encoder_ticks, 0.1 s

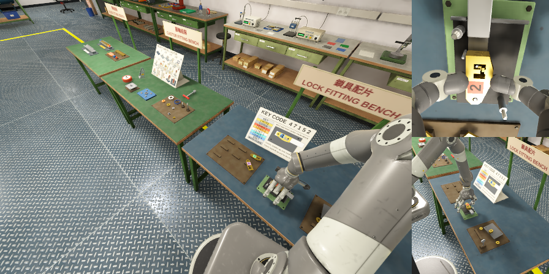R joints 14 42 17 120 -40 26 -143, 508 6 56, 0 -1 -100, -97 22 0, 25, tips 0 -26 159, 30 95 176, 0 22 161, -30 96 176. Torso joints 929. Base. Camera 6 196 902, 55 33 -77, 51 -86 0
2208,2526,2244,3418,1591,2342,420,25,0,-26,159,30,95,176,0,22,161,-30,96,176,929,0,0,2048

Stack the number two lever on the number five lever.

2209,2525,2245,3418,1591,2343,420,26,0,-28,159,30,94,177,0,23,161,-30,95,176,929,0,0,2048
